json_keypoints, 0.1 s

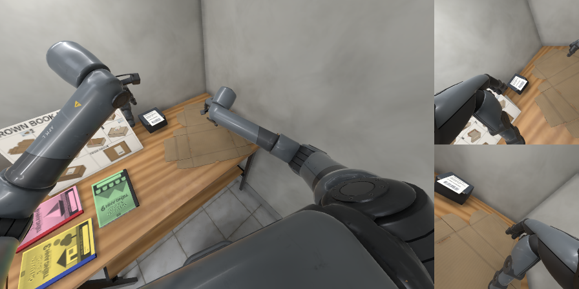R 689 -224 147, 14 -5 -99, 99 1 14, 96, tips 17 -13 122, 29 106 123, 6 107 125, -18 107 121. L 608 95 322, 0 0 -100, -100 0 0, 96, tips 17 13 122, 29 -106 123, 6 -107 125, -18 -107 121. Base. Head -22 51. Camera 121 -28 651, 58 -23 -78, -37 -93 0
{"right": {"points": [671.9, -217.7, 265.2, 631.1, -224.2, 138.5, 746.0, -223.0, 154.6], "thumb": [16.9, -12.7, 121.9], "index": [29.1, 106.0, 123.5], "middle": [5.6, 107.0, 124.6], "ring": [-18.0, 106.8, 121.1]}, "left": {"points": [608.5, 95.1, 442.1, 550.5, 95.1, 322.2, 666.5, 95.2, 322.1], "thumb": [16.9, 12.6, 122.0], "index": [29.1, -106.0, 123.5], "middle": [5.6, -106.9, 124.6], "ring": [-18.0, -107.0, 121.0]}, "base": [0.0, 0.0, 0.000], "head": [-0.378, 0.893]}

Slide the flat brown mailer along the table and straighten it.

{"right": {"points": [675.3, -193.8, 251.9, 625.3, -199.7, 128.5, 740.9, -193.7, 135.9]}, "left": {"points": [608.5, 95.1, 442.4, 550.4, 95.0, 322.5, 666.4, 95.1, 322.4]}}
